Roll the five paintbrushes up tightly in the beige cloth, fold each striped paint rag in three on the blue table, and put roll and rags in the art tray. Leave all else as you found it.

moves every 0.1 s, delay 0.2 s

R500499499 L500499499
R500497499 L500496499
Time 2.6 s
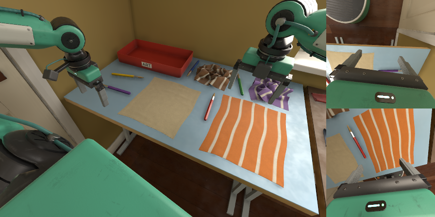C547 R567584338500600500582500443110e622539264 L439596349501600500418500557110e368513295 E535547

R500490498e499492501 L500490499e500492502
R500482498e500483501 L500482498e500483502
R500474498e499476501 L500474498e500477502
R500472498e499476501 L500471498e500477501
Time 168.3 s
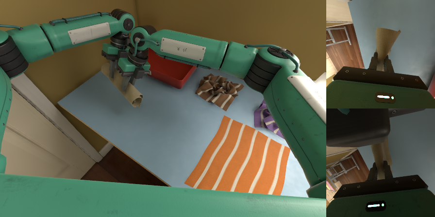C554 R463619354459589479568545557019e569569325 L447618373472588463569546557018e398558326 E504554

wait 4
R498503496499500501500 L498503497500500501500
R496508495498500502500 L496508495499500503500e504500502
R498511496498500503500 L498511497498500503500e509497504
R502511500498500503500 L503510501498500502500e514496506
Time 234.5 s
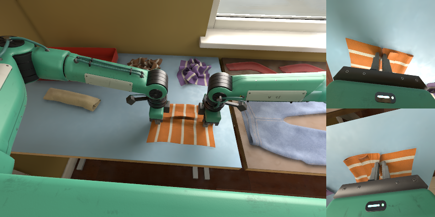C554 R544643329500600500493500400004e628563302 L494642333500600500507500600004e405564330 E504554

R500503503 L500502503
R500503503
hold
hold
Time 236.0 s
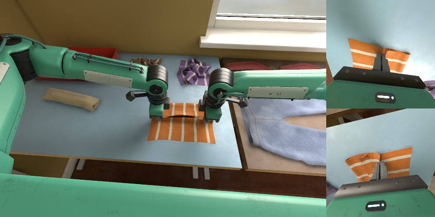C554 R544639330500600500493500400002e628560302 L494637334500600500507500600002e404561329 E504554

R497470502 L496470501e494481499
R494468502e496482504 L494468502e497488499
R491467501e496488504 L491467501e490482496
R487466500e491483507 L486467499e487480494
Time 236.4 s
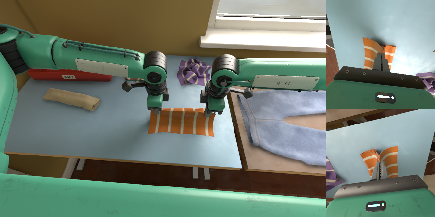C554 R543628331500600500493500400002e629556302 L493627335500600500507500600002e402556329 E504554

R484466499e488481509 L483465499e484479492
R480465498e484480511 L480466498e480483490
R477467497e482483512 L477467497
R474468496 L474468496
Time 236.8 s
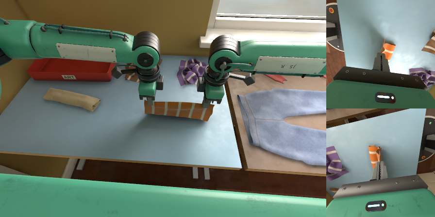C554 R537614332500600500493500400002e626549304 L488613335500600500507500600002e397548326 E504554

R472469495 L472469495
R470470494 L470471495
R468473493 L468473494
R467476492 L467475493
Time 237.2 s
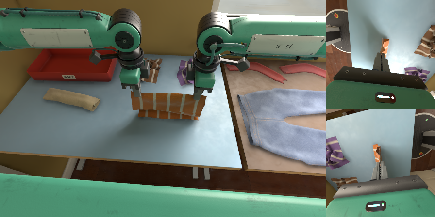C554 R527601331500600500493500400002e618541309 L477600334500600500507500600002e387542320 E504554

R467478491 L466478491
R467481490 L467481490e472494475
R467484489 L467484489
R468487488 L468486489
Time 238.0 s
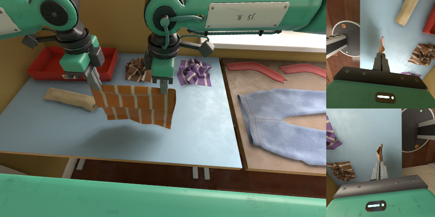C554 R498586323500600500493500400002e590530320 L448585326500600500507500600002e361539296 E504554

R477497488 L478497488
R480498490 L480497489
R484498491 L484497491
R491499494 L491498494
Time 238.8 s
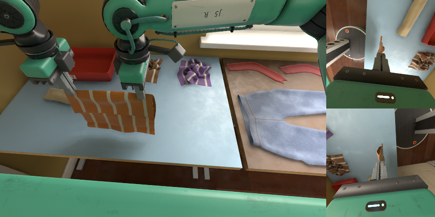C554 R485584317500600500493500400002e577527322 L436583320500600500507500600002e352542284 E504554

hold
hold
L501499499
hold
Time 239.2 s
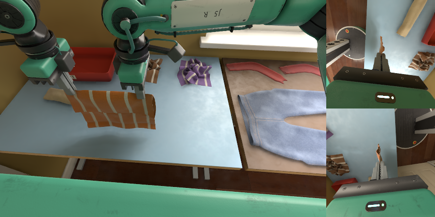C554 R485584317500600500493500400002e577527322 L436583320500600500507500600002e352542284 E504554

hold
hold
hold
hold
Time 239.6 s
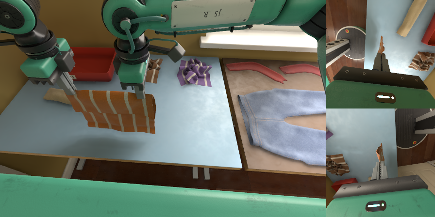C554 R485584317500600500493500400002e577527322 L436583320500600500507500600002e352542284 E504554

hold
hold
hold
hold
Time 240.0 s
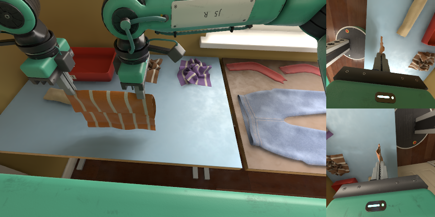C554 R485584317500600500493500400002e577527322 L436583320500600500507500600002e352542284 E504554

hold
hold
hold
hold
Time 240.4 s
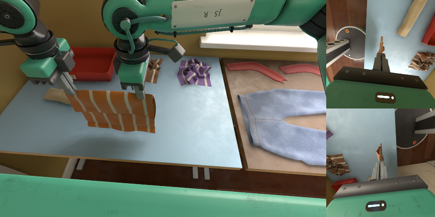C554 R485584317500600500493500400002e577527322 L436583320500600500507500600002e352542284 E504554

hold
hold
hold
hold
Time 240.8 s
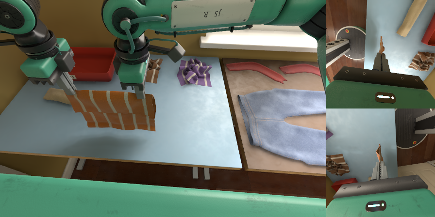C554 R485584317500600500493500400002e577527322 L436583320500600500507500600002e352542284 E504554

hold
hold
hold
hold
hold
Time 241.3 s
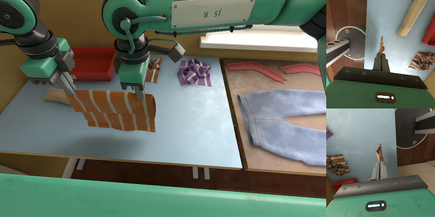C554 R485584317500600500493500400002e577527322 L436583320500600500507500600002e352542284 E504554

R501504494 L500503494
R501508489 L500508489
R501512489 L500512489
R501513494 L501513494
R501515503 L501514503
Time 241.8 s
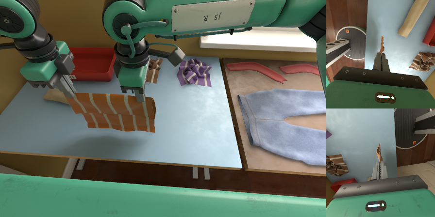C554 R485586315500600500493500400002e577528322 L435585318500600500507500600002e351543283 E504554

R501515511 L502515510e501503504
R502514517 L502514516e505501508
R503511519 L502511519
R503510520 L502510520
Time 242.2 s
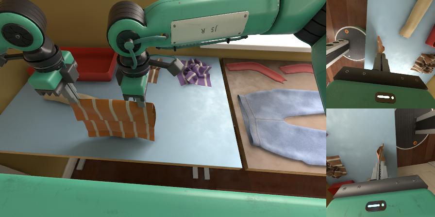C554 R485592316500600500493500400002e577532323 L436591319500600500507500600002e351545283 E504554

R502510519 L503510520
R502512519 L502512519
R502514518 L502514518
R502517517 L502517516
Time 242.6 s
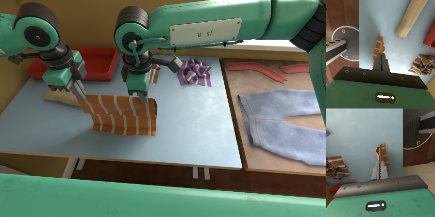C554 R486598325500600500493500400002e578536324 L436597329500600500507500600002e354546288 E504554

R502518516 L502518515
R502518514 L502518514
R502518513 L502518513
R502518511 L502518511e504505507
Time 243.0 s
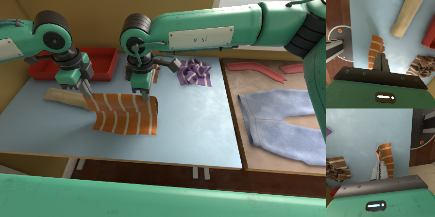C554 R486606333500600500493500400002e578541325 L437604336500600500507500600002e356549291 E504554

R502517510 L502517510e506503508
R501516509 L502516509
R501515509 L501515508
R501514507 L501513507
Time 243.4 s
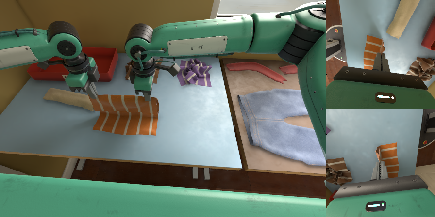C554 R487613338500600500493500400002e577546325 L437612341500600500507500600002e358551294 E504554

R501512505 L501511506
R502506503 L501506503
hold
R501499499 L501499499
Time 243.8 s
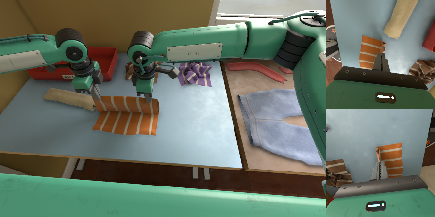C554 R487619340500600500493500400002e577548326 L437617344500600500507500600002e358552295 E504554

hold
hold
hold
L502498499
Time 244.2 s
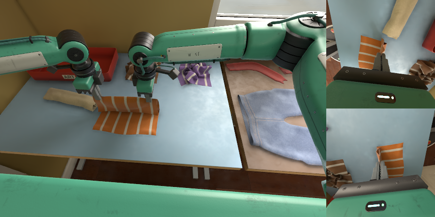C554 R487619341500600500493500400002e577549326 L437618344500600500507500600002e359553296 E504554

R502499499
hold
hold
hold
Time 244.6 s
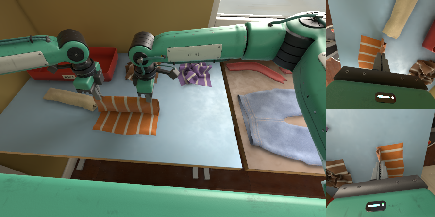C554 R487619341500600500493500400002e577549326 L438618344500600500507500600002e359553296 E504554

hold
hold
R501500494502500500500 L501500494502500500500
R501502489503500500500 L501501489503500499500
R501503485504500500500 L501502486504500499500
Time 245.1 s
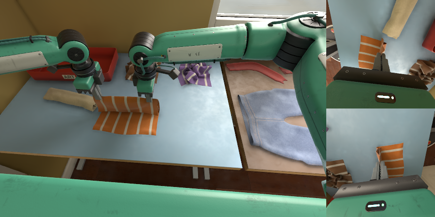C554 R487619341500600500493500400002e577549326 L438618344500600500507500600002e359553296 E504554

R500504485505500500500 L501504485505500500500
R500506485506500500500 L501507484506500500500
R500509485506500499500e496495500 L500508484506500500500
R500511484507500499500e493498501 L499510484507500499500e492504489
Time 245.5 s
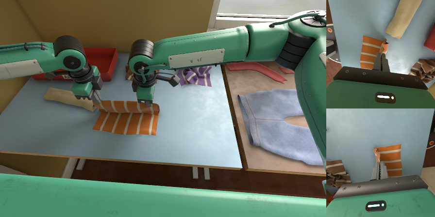C554 R487621335500600507493507400002e577548326 L438620339500600507507493600002e355554291 E504554

R499512484508500499500e492500501 L500512484508500499500
R500513485508500500500 L500513485508500499500e493503488
R500515486509500500500 L500515485508500500500
R500515488509500500500 L500513488509500500500
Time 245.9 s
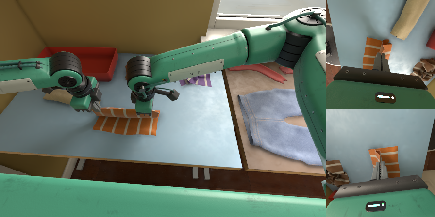C554 R487625330501599516493516401002e575547326 L437624333501599516507484599002e353556287 E504554

R500517488508500499500 L500515488508500500500
R500515490508500499500 L500515490508500499500
R501515490508500499500 L500515491507500499500
R501514492507500500500 L501515493507500499500
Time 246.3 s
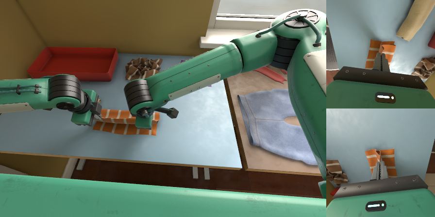C554 R486632325502596527493527404002e571548327 L437631328502596527507473596002e350559283 E504554

R500514492506500500500 L501514495506500500500
R500513494505500500500 L500513495506500500500
R500510495504500500510 L500510496504500500510
R501505495500500500507 L500505497500500500507
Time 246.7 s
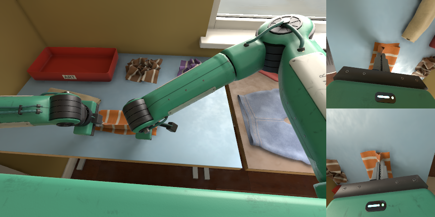C554 R486639322503593537494537407002e566552327 L437637326502593536506464593002e349563281 E504554

R501501495495500500506 L501501497495500500508
R501499496490500501500 L501498496491500501500
R501499496487500501505 L500498495487500501504
R500498493484500501500 L500498493485500501500
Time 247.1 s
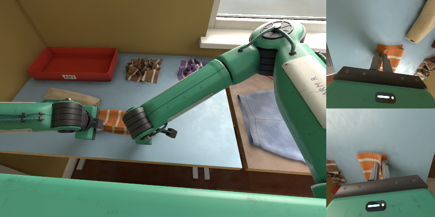C554 R486642320503593537494537407017e565554327 L437640324503593537506463593019e350564280 E504554

R500498490483500501500 L500498491484500501500
R499498487484500502500 L500498487484500501500
R500497486486500501506 L500497486485500501506
R500491488490500501500 L501491488489500501500
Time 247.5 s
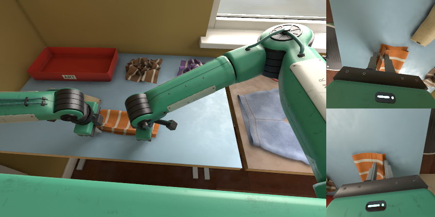C554 R486641317501599514493514401022e571557327 L436640321501599514507486599023e351562284 E504554

R500484493494500501503 L500484493493500501500e502491504
R501479498497500500500 L500478498
R501476503499500500503 L501476502499500500506
R501475505 L501475505
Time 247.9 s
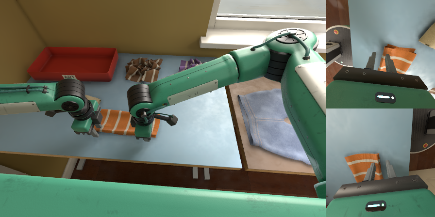C554 R485638313500600501493501400031e573557326 L436637317500600501507499600029e352560285 E504554

R501477505 L501477505
R501485502 L501485503
hold
hold
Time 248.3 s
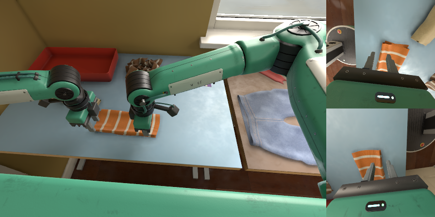C554 R486629315500600500493500400034e575552326 L436627319501600500507500600035e351557285 E504554

hold
R508498506 L509498505
R515497511 L517497511
R521496516 L523496515
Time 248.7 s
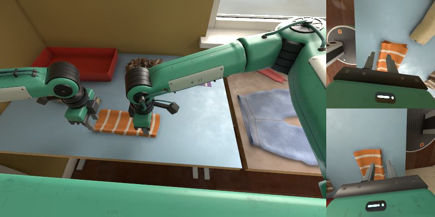C554 R486627315500600500493500400034e575551326 L437626320501600500507500600035e351556285 E504554

R523496517 L525496516
R525495519 L527495518e523496531
R527495521 L529495520e526496532
R530495523 L531495522e529498532
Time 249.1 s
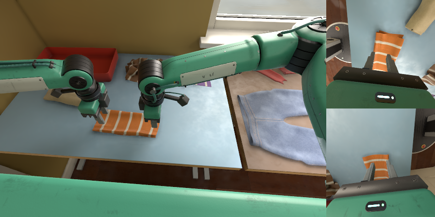C554 R494626322500600500493500400034e583551325 L446625326500600499507501600035e358556295 E504554

R531495524 L533496522e530500531
R532496525 L535495524501500500500e533499530
R533496526 L536495525e534498529
R535496527 L537496526
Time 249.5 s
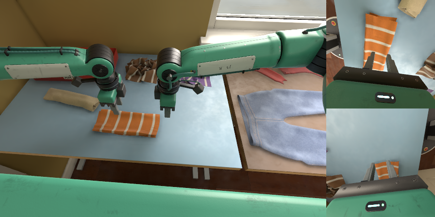C554 R506624332500600500493500400034e594549322 L459623336500600499507501600035e369555308 E504554

R536495527 L538496527
R536497528 L538497527
R536497529 L539497527
R536498529e518498490 L539499527
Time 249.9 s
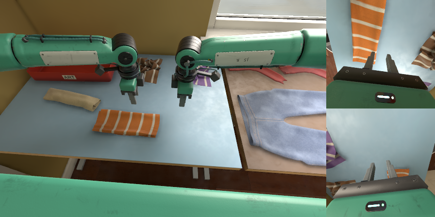C554 R522623345500600500493500400034e608549316 L476621349500600500507500600035e387554322 E504554

R536498529 L539500528
R535499529 L538500528e544501518
R535501528 L537500528e544500515
R534501527 L536501527
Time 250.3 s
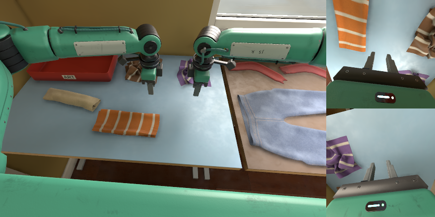C554 R535622356500600500493500400034e614548312 L490621359500600499507501600035e400555328 E504554

R533501527 L535502526
R531501526 L534502525
R530502525 L532502524
R529502524 L530502523
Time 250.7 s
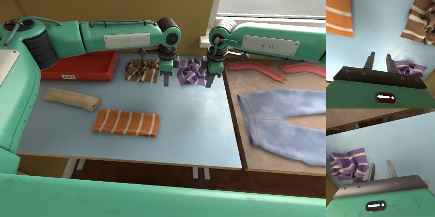C554 R549623368500600500493500400034e618549309 L505622371500600499507501600035e418556333 E504554

R527502522 L528502522501500500500
R524502520 L526502520
R522501518 L524502518e538502499
R519501516 L521502516
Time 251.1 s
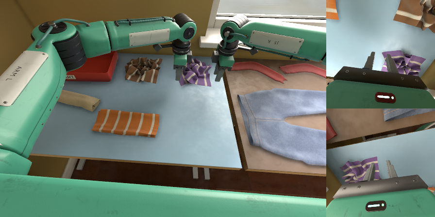C554 R561625378500600500493500400034e620551308 L518623381500600499507501600035e434558335 E504554

R516500514 L517501513
R509500508 L510500507
hold
hold
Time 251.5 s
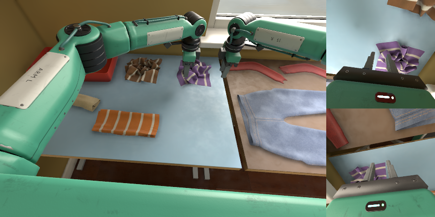C555 R569626385500600500493500400034e619552309 L526624387500600500507500600035e450559334 E504554

hold
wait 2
L498499499
R498498499
L498499499
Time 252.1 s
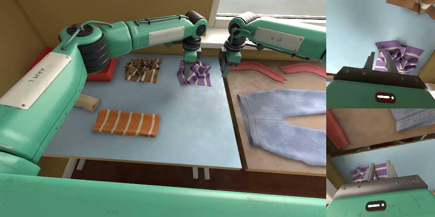C554 R569626385500600500493500400034e619552309 L526624387500600500507500600035e450559334 E504554

hold
R499499499
hold
L498501499500498500500
L496505500500495500500
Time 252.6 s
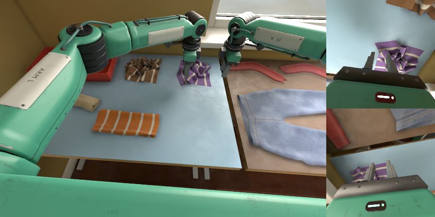C554 R569626385500600500493500400034e619552309 L526624387500600500507500600035e449559334 E504554

L495508501500491500500
L494510501500489500500
L494512501500488500500
L494514501500488500500
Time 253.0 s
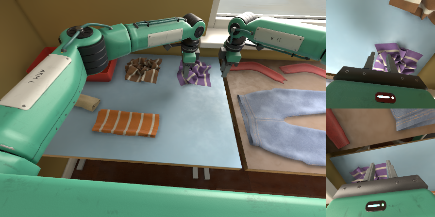C554 R569626385500600500493500400034e619552309 L525627388500600500498500600035e449560334 E504554

L495515501500489500500
L496515501501490500500
L497515500501492500500
L498514500500494500500
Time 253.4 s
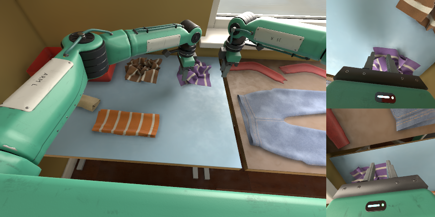C554 R569626385500600500493500400034e619552309 L523633389500600500481500598035e448564334 E504554

L499512500500496500500
L499510500500497500500e506505498
L499508499e506503499
L498506499
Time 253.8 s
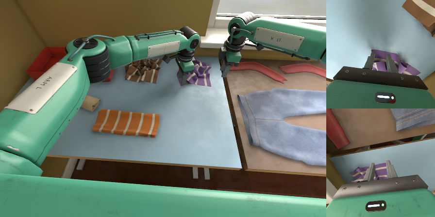C555 R569626385500600500493500400034e619552309 L523639389499600500473500596035e449568333 E504554

L499505499
L499505499
L499503499
hold
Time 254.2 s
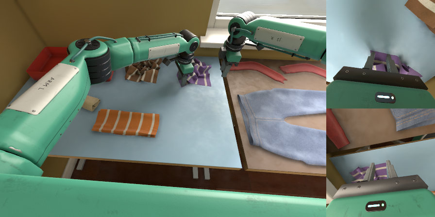C554 R569625385500600500493500400034e619552309 L523642389499600500472500596035e450568333 E504554

L499503499
hold
R499499500
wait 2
L499503498500500500495
L499503497
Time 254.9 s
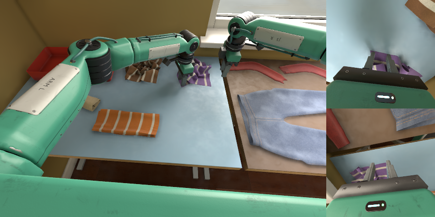C554 R569625385500600500493500400034e619552309 L523642390500600500472500596035e450568334 E504554

L500503496500500500494
L500503495
L500503495500500500495
L499503495
